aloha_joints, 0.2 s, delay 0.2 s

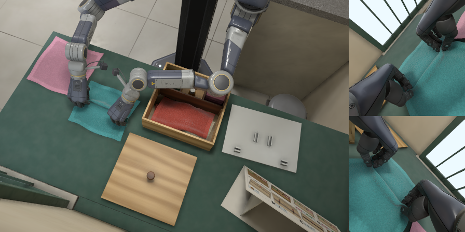R joints 67 53 -72 93 52 -68 0, 540 -304 16, 2 0 -100, 97 25 2, 2, tips 15 30 124, 20 47 124, 3 47 125, -13 47 122, -28 49 110. L joints -6 73 -82 64 42 -63 51, 555 -151 16, 1 0 -100, -91 42 -1, 1, tips 15 -30 123, 20 -45 124, 5 -46 124, -13 -47 121, -28 -49 109. Torso joints 502. Base. Camera 896 139 1130, -36 -6 -93, -32 94 7
[-0.104, 1.269, -1.439, 1.123, 0.740, -1.102, 0.896, 0.01, 0.015, -0.030, 0.123, 0.020, -0.045, 0.124, 0.005, -0.046, 0.124, -0.013, -0.047, 0.121, -0.028, -0.049, 0.109, 1.163, 0.927, -1.255, 1.618, 0.911, -1.181, -0.006, 0.02, 0.015, 0.030, 0.124, 0.020, 0.047, 0.124, 0.003, 0.047, 0.125, -0.013, 0.047, 0.122, -0.028, 0.049, 0.110, 0.502, 0.000, 0.000, 0.000]

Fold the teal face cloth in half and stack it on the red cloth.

[-0.105, 1.266, -1.440, 1.115, 0.741, -1.099, 0.892, 0.00, 0.018, -0.054, 0.115, 0.019, -0.033, 0.118, 0.005, -0.040, 0.121, -0.013, -0.047, 0.121, -0.028, -0.049, 0.109, 1.162, 0.928, -1.252, 1.612, 0.913, -1.182, -0.011, 0.00, 0.018, 0.057, 0.115, 0.019, 0.033, 0.119, 0.004, 0.040, 0.122, -0.013, 0.047, 0.122, -0.027, 0.050, 0.110, 0.501, 0.000, 0.000, 0.000]
